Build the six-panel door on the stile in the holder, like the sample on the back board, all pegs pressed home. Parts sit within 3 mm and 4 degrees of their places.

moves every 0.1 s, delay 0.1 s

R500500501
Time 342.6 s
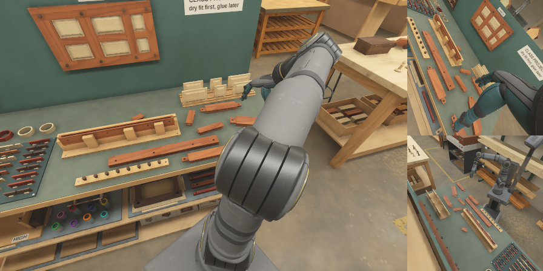C547 R537588363500600500439500579081t513490603i518589604m503590605e513547278 E462547

E510500
E536501
E569503
E598504
E610504
E600504
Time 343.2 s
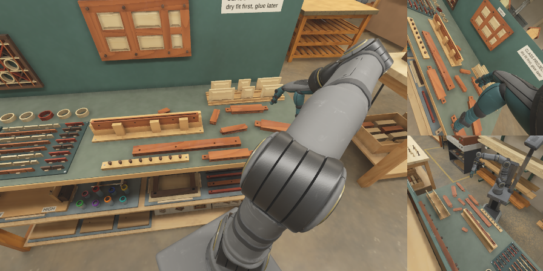C547 R560586357500600500452500588081t513490603i518589604m503590605e523545277 E478547

E570503
hold
hold
hold
hold
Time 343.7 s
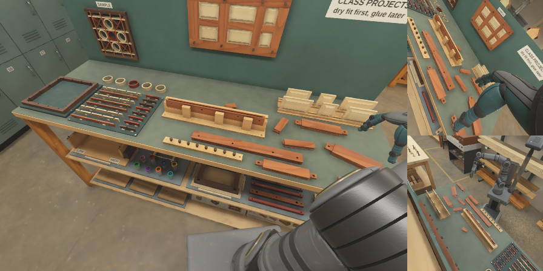C548 R605587324500600500490500600081t513490603i518589604m503590605e541547266 E495548

hold
hold
hold
hold
Ri501500500
Ri502500500m501500500
Rm502500500
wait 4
R492502506500498500500t500501500i500496501m500498500
R483506513501495501500t500507501i500490501m500493500
R466512526502491502500t500512501i500486501m500488500
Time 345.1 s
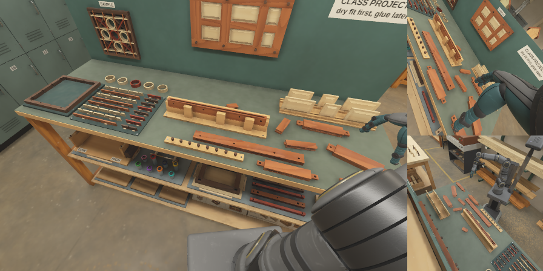C548 R605588324500600500490500600081t513491604i520586605m505588605e540547265 E495548

R452517536503487503500t500515501i500488500m500488500
R440521545504485503500t500512500i500489500m500488500
R434523549504484503500t500510500i500496500m500489500
R430524552504486503500i500496500m500495500
R429524552504487503500t500501500i501500500
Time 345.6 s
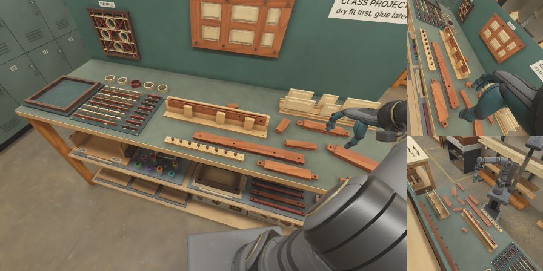C548 R585595339496600504473495596049t513509605i520570606m505570605e537547263 E495548

R428524552504489502500t500509499i500495499m500496499
R429525552503491502500t500501500i500498500m500498500
R428525552503493501500t500508499i500495499m500495499
R428524553t500498500i500501500m500500501
R428524553502497500500i500501500
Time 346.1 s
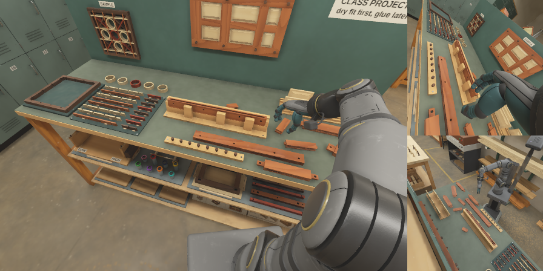C548 R554606361493599507460491591038t513515604i520565605m505566605e538547266 E495548

R427523552502498500500m500501500
R427523551503498500500
R426523551503498501500
R425522550503497501500
R424522549503496501500
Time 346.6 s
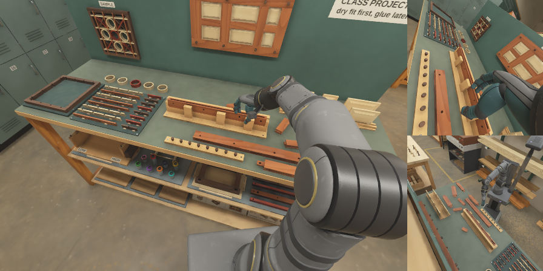C548 R528614379493599509457489590042t513512604i520567605m505567605e539548280 E495548

R424521548504495500500
R426520546504495500500
R433518541504495500500
R444515534504495501500
R460510525503496501500
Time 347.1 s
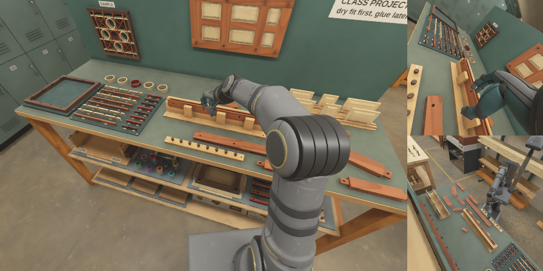C548 R497623398492599513450485586042t513512604i520567605m505567605e534556299 E495548

R475507516
R487503509
hold
R499500502501500500500
hold
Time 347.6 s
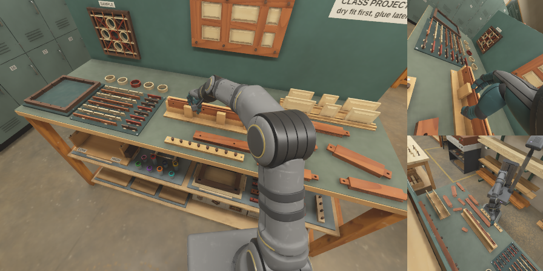C548 R490624402491599514449483584042t513512604i520567605m505567605e532559303 E495548

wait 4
R502499501
hold
hold
R501499500
hold
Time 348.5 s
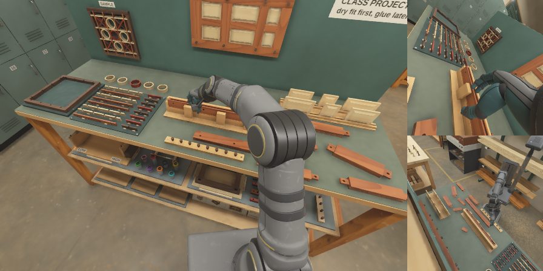C548 R491624402491599515449483584042t513512604i520567605m505567605e532559303 E495548

hold
B502501496
B510505484
B521510467
B532515450
B540519438
B545521430
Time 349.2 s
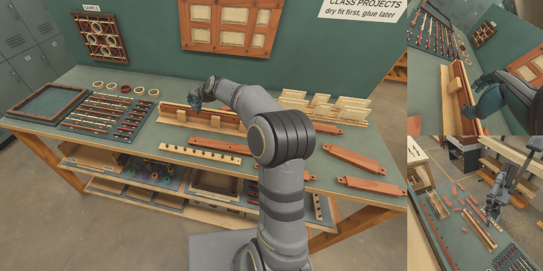C548 R496625411492599515452483586042t513512604i520567605m505567605e532561313 E495548

B546521427
B544520430
B539518438
B531514451
B520509467
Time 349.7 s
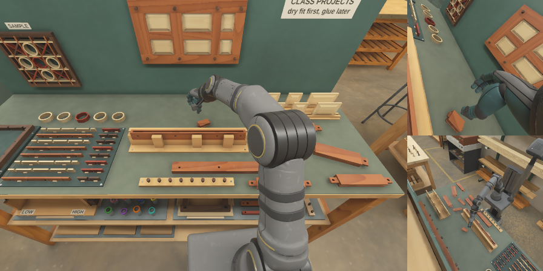C548 R495621405492599515454483587042t513512604i520567605m505567605e531556303 E495548

B509504485
hold
hold
hold
hold
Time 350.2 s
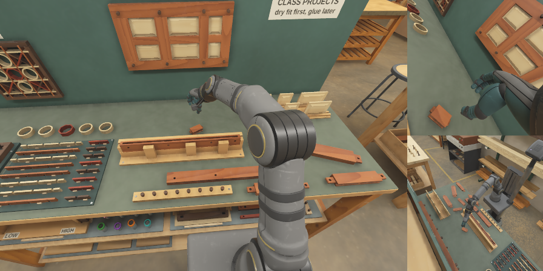C548 R495625397492599515450483585042t513512604i520567605m505567605e535560297 E495548

R501508501
R501517500
R501534500
R502546501
R502554500
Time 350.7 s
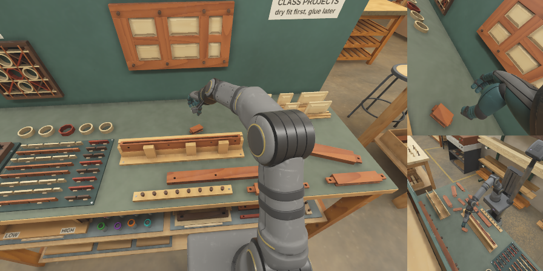C548 R495631397492599515450483585042t513512604i520567605m505567605e535562300 E495548

R502552501
R502543500
R501531500
R501518500
hold
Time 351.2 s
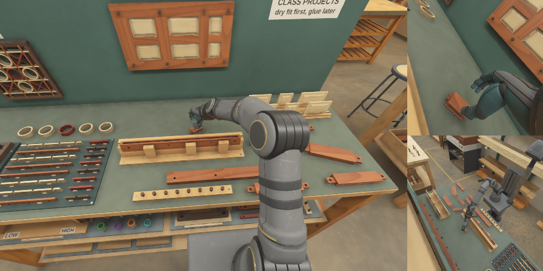C548 R495650397492599515450483585042t513512604i520567605m505567605e539568307 E495548

hold
hold
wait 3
R501508500
R501515501
R501520501
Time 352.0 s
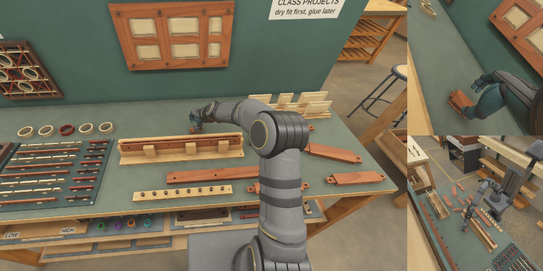C548 R495651397492599515450483585042t513512604i520567605m505567605e539569308 E495548

R501519501
R501513500
hold
hold
Rt500503500i500497500m500498500
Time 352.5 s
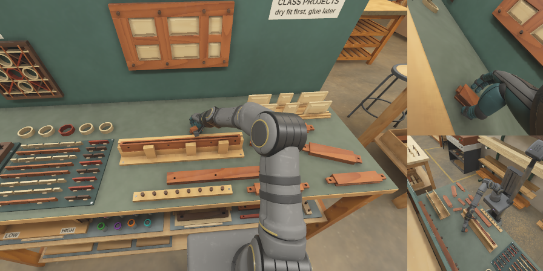C548 R495657397492599515450483585042t513512604i520567605m505567605e541572310 E495548

Rt500505500i500495500m500496500
Rt500505500m500496500
Rt500504500i500495500m500496500
Rt500504500i500495500m500496500
Ri500495500m500496500
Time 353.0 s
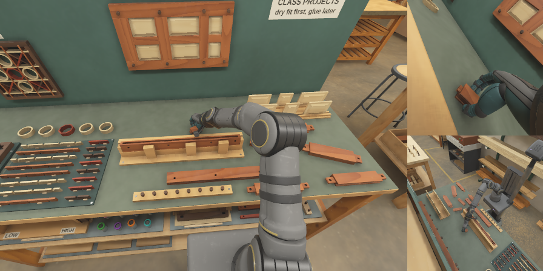C548 R495657397492599515450483585032t513517604i520561605m505562605e541572310 E495548

Rt500504500i500495500m500496500
Rt500499500i500501500m500496500
Rt500502500i500499500m500499500
Rt501508498i499496499m500498499
Rt501514497i499493498m500496498
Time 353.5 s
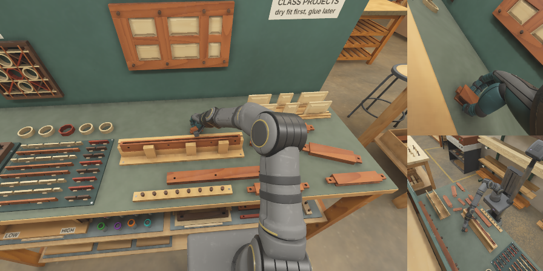C548 R495657397492599515450483585029t513517605i520559605m505559605e541572310 E495548

Rt501514497m500495498
Ri499493498m500494498
hold
hold
R500491500
R500480499
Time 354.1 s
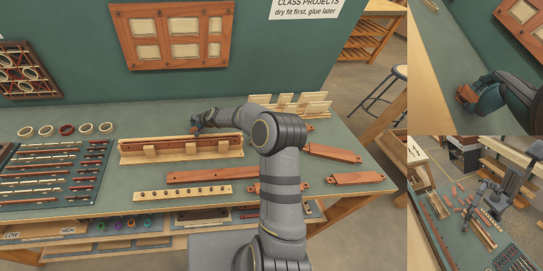C548 R495657397492599515450483585026t513520604i520558605m505558605e541572310 E495548

R496465491502501501500
R490454480503503503500
R484448467505504504500
R479447457507506505500
R475451449508506505500
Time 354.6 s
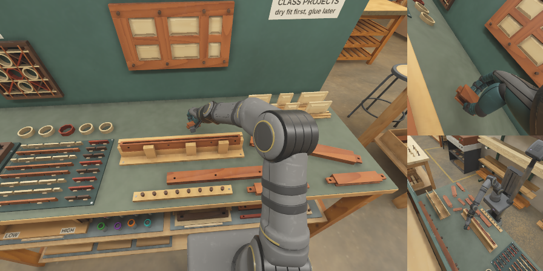C548 R491641389489597520454477586026t513520604i520558605m505558605e538560298 E495548

R472456443508505505500
R468466437507503504500
R465478433505501503500
R462496431503498501500
R460512432500496498500
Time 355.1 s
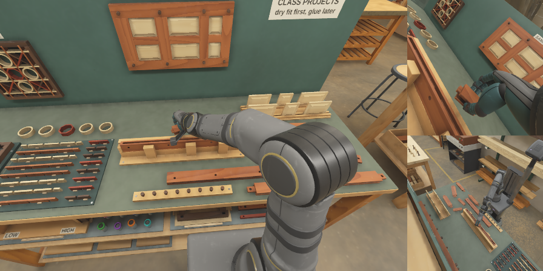C548 R477628365485594529458467585026t513520604i520558605m505558605e534550275 E495548

R459530438496495496500
R458544447491495494500
R461554459488495493500
R466557470488496494500e476515537
R477552482491497496500e480517537
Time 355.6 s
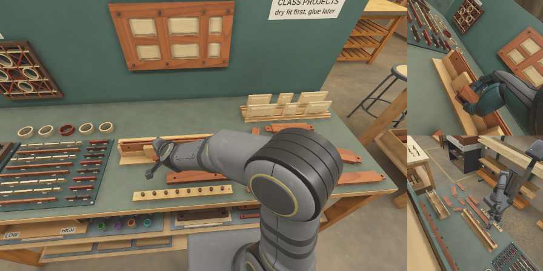C548 R461644345490598519451478584026t513520604i520558605m505558605e527552278 E495548

R488543490e486516533
R496531497
R499520499
R500511500
hold
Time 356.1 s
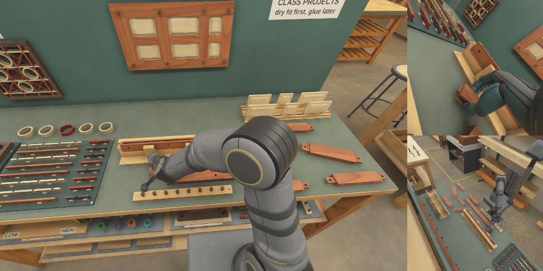C548 R458657342491599515450483585026t513520604i520558605m505558605e523557288 E495548

hold
hold
Rt500510498i500495499m500496499
R501498500t500503500i500498500m500499500
Rt500499500i500501500m500501500
R501497500t500499500i500501500m500501500
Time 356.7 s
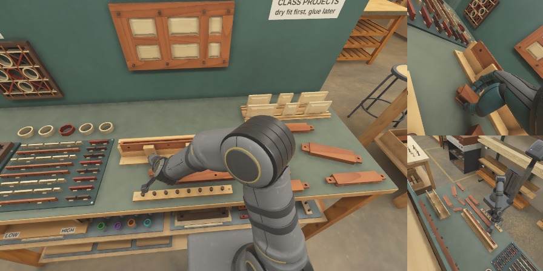C548 R458657342491599515450483585027t513519604i520558605m505559605e523557288 E495548

Rt500498500i500502500m500502500
R500496501t500498500i500502500m500502500
R500489501t500494500i500506500m500505500
R503480501t500498500i500502500m500502500
R517469502500499499500t500494500i500507500m500506500
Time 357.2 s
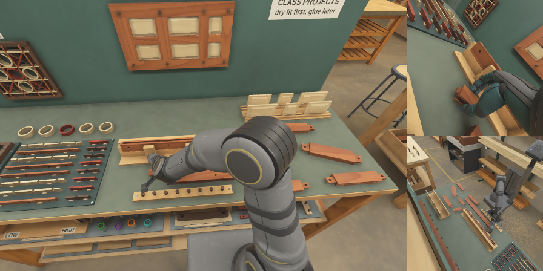C548 R458655342491599515450483585036t512515604i520563605m506563605e524556286 E495548

R534463504499497499500t500491500i500510500m500510500
R554464507498496498500
R568470508498495497500
R572476509498495497500
R573482509498495497500
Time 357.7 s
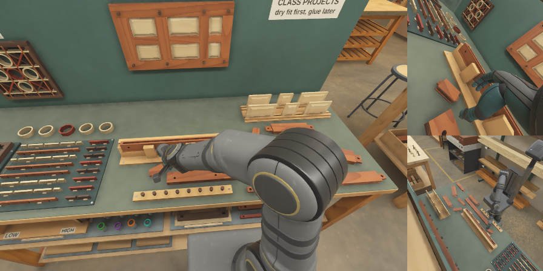C548 R474642344493599513445485583055t512506604i520573605m506573605e533549270 E495548

R577486510497497497500
R582489510496498498500
R587492511496500498500
R589495512496502499500
R590499511496505499500
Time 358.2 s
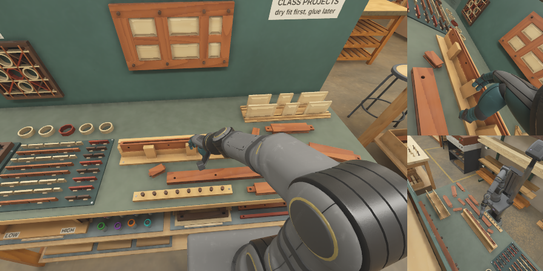C548 R505637348495599509442490581056t512505604i520573605m506573605e539548261 E495548

R590501509496508499500
R590504505496511499500
R590505500497515499500
R590506496497519499500
R589507492497521499500
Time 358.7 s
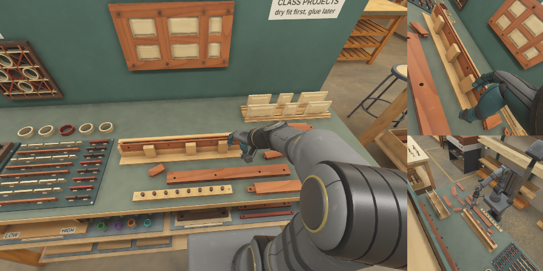C548 R541638350496600505453494588056t512505604i520573605m506573605e542548264 E495548

R588507489497523498500
R585508487497524498500
R574507488497522498500
R560506490497519498500
R542504492498514499500
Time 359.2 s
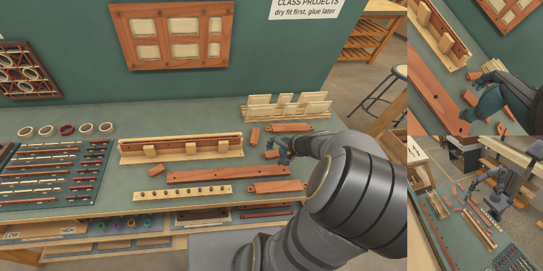C548 R573640345499600502482498598056t512505604i520573605m506573605e545549268 E495548

R527503495499509499500
R515502497
hold
hold
hold
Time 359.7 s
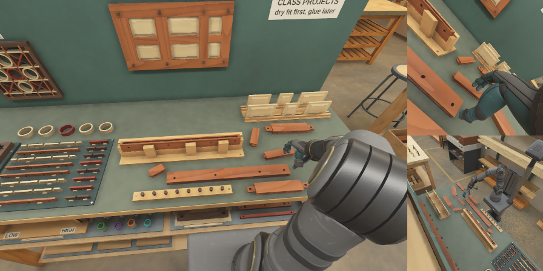C548 R583642343500600500492500600056t512505604i520573605m506573605e546549269 E495548

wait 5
R500500501
hold
hold
B499497500
B497488500
B494476500
B491462499
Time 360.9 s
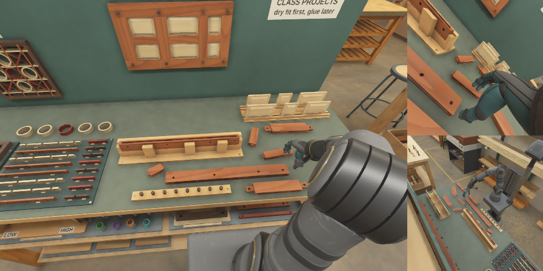C549 R583641345500600500492500600056t512505604i520573605m506573605e547549271 E495548

B488451499
B486443500
B484437500
B484434500
B484434499
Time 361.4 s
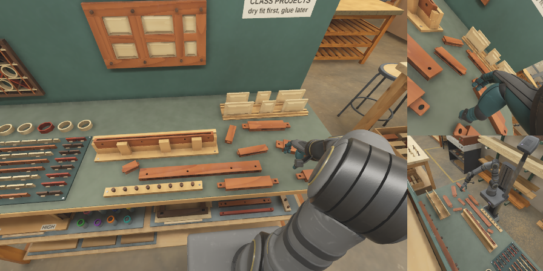C548 R586643344500600500492500600056t512505604i520573605m506573605e550550271 E495548

R500500501 B485438499
B486444500
B488453500
B491464500
B494477500
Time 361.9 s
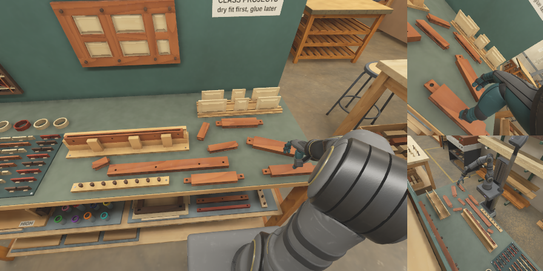C549 R584642345500600500491500600056t512505604i520573605m506573605e546550272 E495548

B498489500
hold
hold
hold
hold
